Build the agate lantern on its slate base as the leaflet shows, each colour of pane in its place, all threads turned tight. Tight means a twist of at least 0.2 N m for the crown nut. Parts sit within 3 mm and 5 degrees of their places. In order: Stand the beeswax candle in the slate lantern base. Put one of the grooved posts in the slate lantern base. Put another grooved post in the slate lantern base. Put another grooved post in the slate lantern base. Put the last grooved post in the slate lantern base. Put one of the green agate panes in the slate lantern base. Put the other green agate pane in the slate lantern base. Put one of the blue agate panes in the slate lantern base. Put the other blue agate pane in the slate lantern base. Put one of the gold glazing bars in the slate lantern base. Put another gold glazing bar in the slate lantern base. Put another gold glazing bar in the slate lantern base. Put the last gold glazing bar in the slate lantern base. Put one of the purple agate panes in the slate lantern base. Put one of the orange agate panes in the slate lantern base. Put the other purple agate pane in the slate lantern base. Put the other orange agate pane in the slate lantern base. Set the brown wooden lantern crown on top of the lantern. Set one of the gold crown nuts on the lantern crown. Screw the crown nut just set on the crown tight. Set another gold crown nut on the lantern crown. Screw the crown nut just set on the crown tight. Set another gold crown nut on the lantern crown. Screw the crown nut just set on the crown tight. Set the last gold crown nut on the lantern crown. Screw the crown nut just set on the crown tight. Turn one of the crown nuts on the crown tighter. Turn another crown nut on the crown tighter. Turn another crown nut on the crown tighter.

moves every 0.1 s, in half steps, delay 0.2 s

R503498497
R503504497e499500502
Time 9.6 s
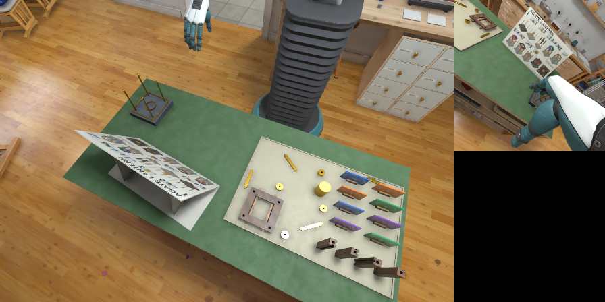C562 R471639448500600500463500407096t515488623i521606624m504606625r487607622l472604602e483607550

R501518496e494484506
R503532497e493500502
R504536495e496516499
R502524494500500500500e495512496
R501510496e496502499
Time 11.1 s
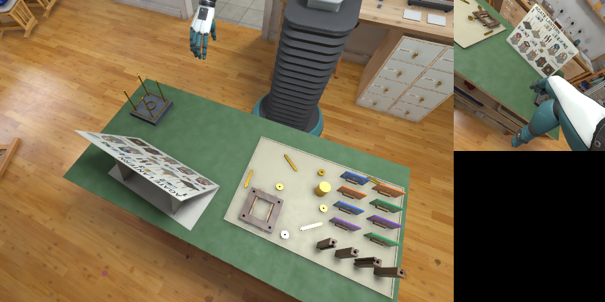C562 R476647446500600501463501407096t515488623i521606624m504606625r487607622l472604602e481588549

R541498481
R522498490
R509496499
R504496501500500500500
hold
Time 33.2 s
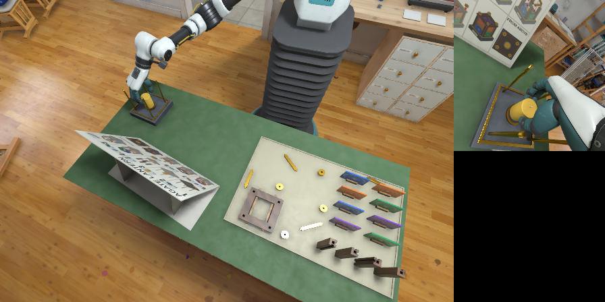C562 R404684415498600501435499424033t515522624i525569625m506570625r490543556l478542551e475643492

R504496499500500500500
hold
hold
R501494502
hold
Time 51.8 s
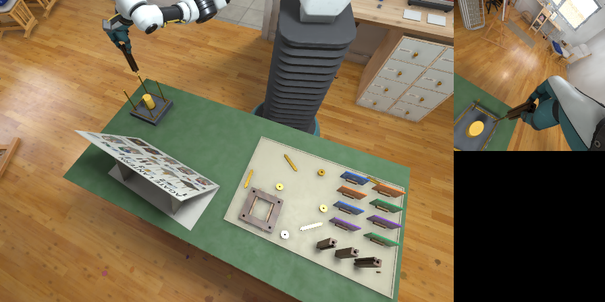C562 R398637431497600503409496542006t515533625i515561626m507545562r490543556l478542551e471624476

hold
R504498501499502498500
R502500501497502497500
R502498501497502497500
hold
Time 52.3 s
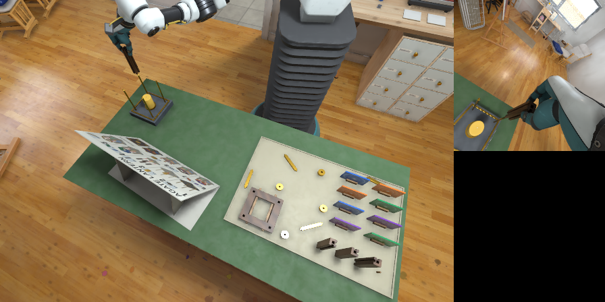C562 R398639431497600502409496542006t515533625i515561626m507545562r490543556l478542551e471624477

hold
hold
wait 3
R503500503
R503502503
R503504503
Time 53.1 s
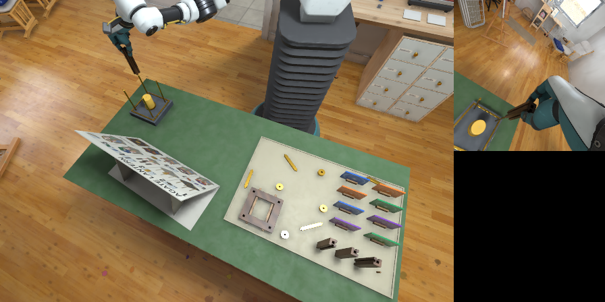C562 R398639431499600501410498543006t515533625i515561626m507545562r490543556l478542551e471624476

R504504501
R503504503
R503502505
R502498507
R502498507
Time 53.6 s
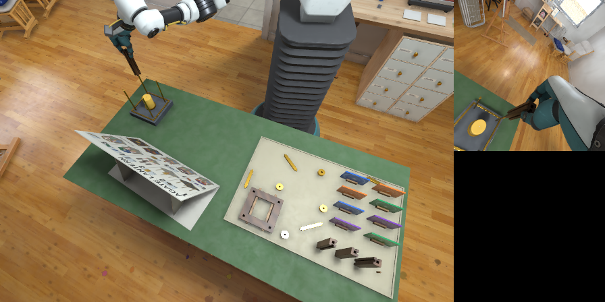C562 R398641431499600501410498543006t515533625i515561626m507545562r490543556l478542551e471624477

R502500507
R503502505
R503506503
R504506501
R504504501
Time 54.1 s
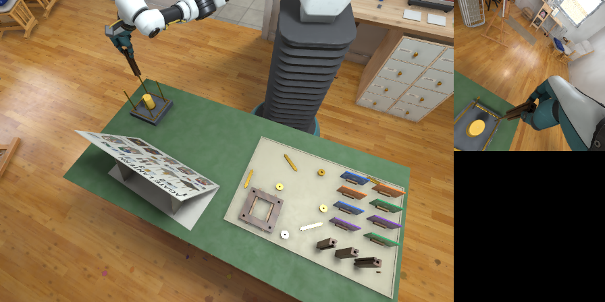C562 R398642432499600501410498543006t515533625i515561626m507545562r490543556l478542551e470624480

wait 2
R503496503
hold
R504506499504500501500
R506524494506498502500
R507546492506500502500
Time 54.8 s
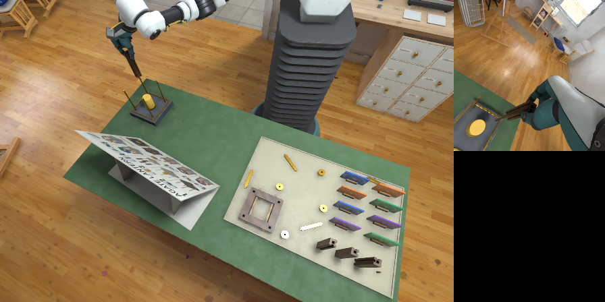C562 R398643432499600501410498543006t515533625i515561626m507545562r490543556l478542551e470624480

R503564497504500501500
R502574501
R503578503
R504570501
R504558501
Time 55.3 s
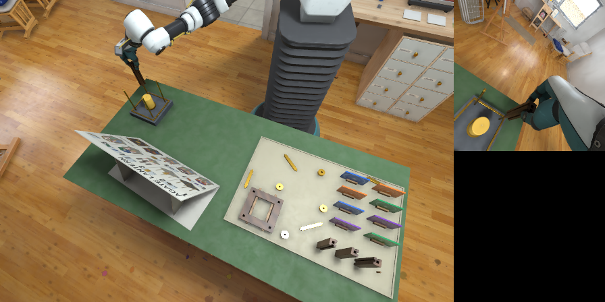C562 R398657431498600505410496542006t515533625i515561626m507545562r490543556l478542551e474631479

R504536501
R504514501
hold
hold
hold
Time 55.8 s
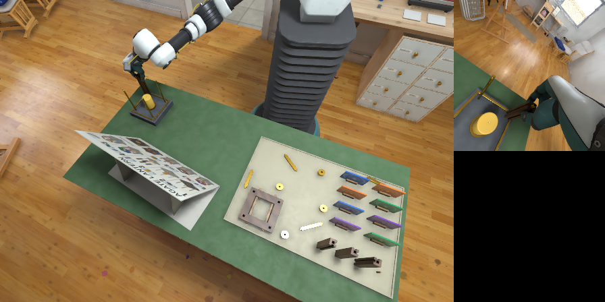C562 R398671431498600505410496542005t515533625i515562626m507545562r490543556l478542551e476636479

R504496501500502500500
R504498501
R504500499
R504502499
R504504501
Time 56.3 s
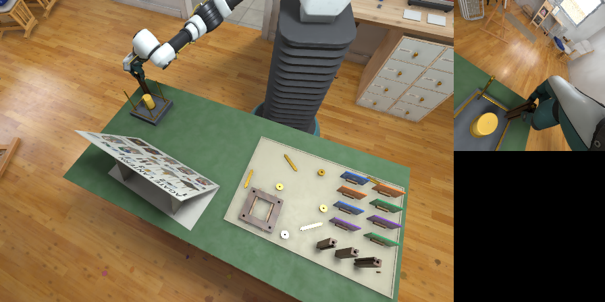C562 R398671431498600505410496543005t515533624i515562626m507545562r490543556l478542551e476636478

R504504501
R503502503
R503498505
R503498505
R503500503
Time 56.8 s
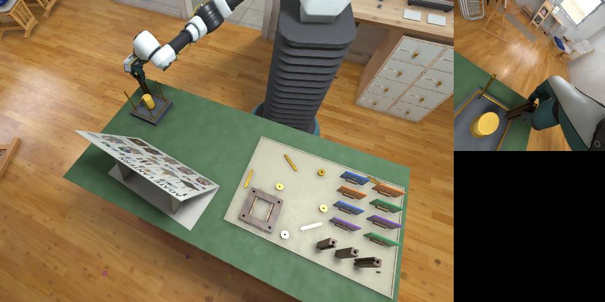C562 R398673431498600505410496543005t514533624i515562626m507545562r490543556l478542551e477637478

hold
hold
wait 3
R503496503
hold
hold
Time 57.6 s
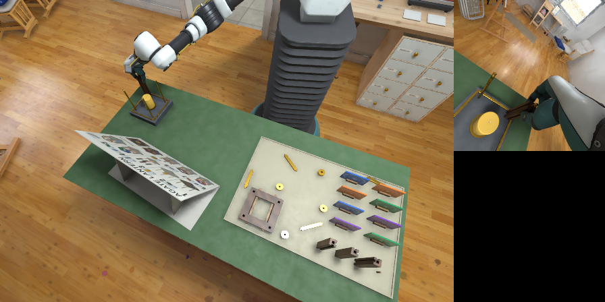C562 R398673431498600505410496543005t515533625i515562626m507545562r490543556l478542551e477637479

Rt501509498i502490497
Rt499500500i500499500
Rt500498500i500502500
Rt500496500i499504500
Rt500491499i499509499m500500502r500499502l500499501
Rt500491499m500497504r500496503l501497503
Rt500495500i500505500m500500506r500499505l501498505
Rm500500506r500499504
R504482501m500500506r500501505l500500502
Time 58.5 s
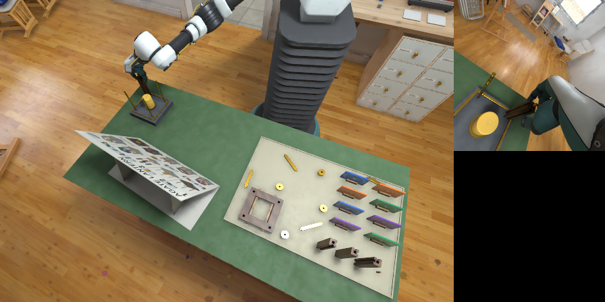C562 R398673432498600505410496543019t515523624i514571625m507543565r490541558l479540553e477637479

R503456503i500499500m499500506r500499505l500500502
R501424502m499499504
R501400502m500500502r500500502l500500502
R504402501m500500501r500500501l500500502
R504420501
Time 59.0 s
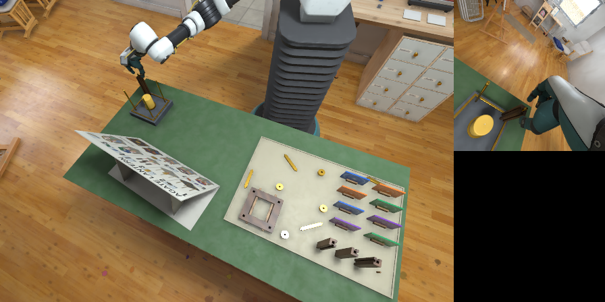C562 R398663431498600505410496543019t515523625i515571626m506543573r490540565l479539557e475634480

R503452503l501500502
R503478503
hold
R504496501
hold
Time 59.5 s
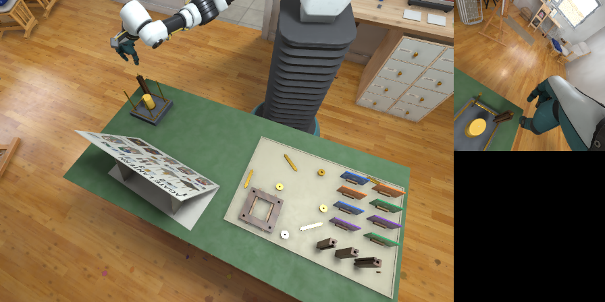C562 R398649432498600505410496543019t515523625i515571626m506543574r490540566l479539560e472628478

B501500502
B502500508
B505500517
B508500527
B511500535
B513500544
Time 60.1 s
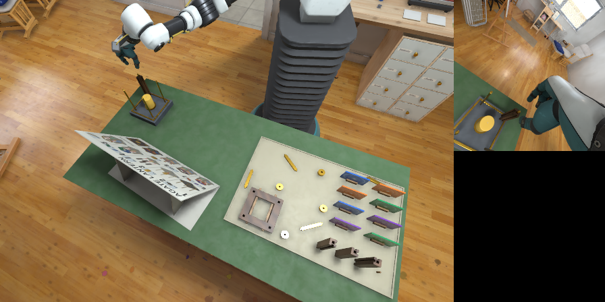C562 R401648424498600505408496540019t515523625i515571626m506543574r490540566l479539560e473628473

R502498499 B516500552
B518500559
B519500564
B521500571
B522501575
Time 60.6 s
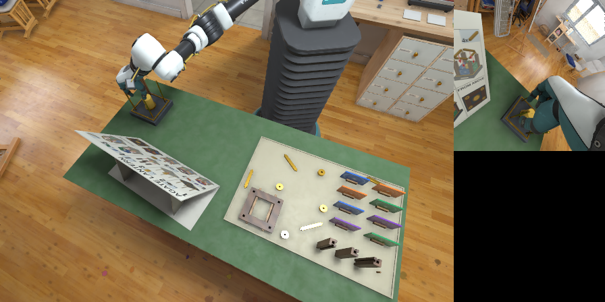C562 R416649380497600504403496522019t515523625i515571626m506543574r490540566l479539560e477628445

B523501577
B524501580
B525501582
B524501581
B524500581
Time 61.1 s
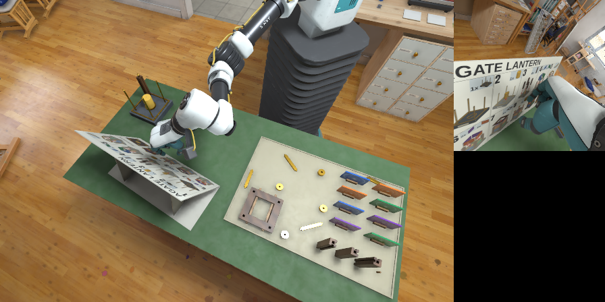C562 R456649322496600503400496493019t515523625i515571626m506543574r490540566l479539560e495628402

B524500579
B523501577
B521501573
B520500567
B519500561
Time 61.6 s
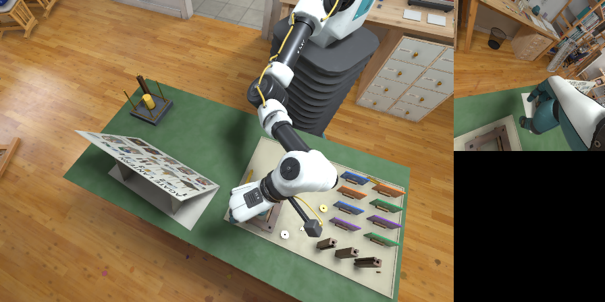C562 R512649276495600502407496464019t515523625i515571626m506543574r490540566l479539560e526628365

B516500553
R498496506501500498500 B513500546
B511500538
B509500530
B506500521
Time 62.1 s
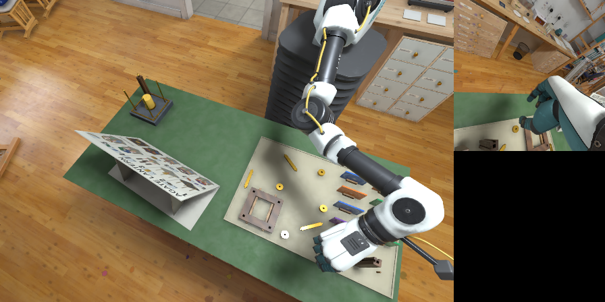C562 R557649255495600502416497446019t515523625i515571626m506543574r490540566l479539560e555628344

B503500511
hold
hold
R499496504
hold
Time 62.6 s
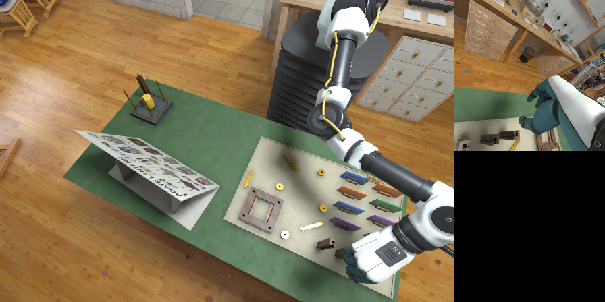C562 R570649252495600501419497441019t515523625i515571626m506543574r490540566l479539560e565628338

hold
R524502505500488500500t500499500i500501500
R550508507499472498500
R577516509499458496500
R593526510500448494500
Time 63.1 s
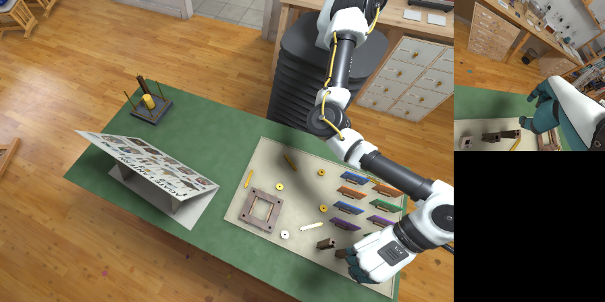C562 R573650252495600501423497436020t515523625i515572626m506543574r490540566l479539560e565628339

R595548510500448494500
R581564508499456496500
R553572506501472496500
R520568502501488498500
R503560503
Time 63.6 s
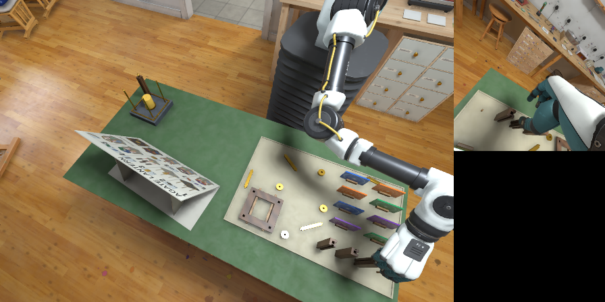C562 R595662254499600500455500410021t515522625i515572626m506543574r490540566l479539560e565636343

R501554504
R499540504
R499526502
R499512502
hold
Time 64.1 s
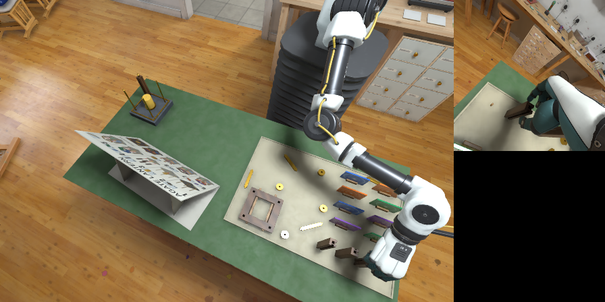C562 R596677254500600500458500409021t515522625i515572626m506543574r490540566l479539560e567643346

hold
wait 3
R501496502
hold
R501496502
hold
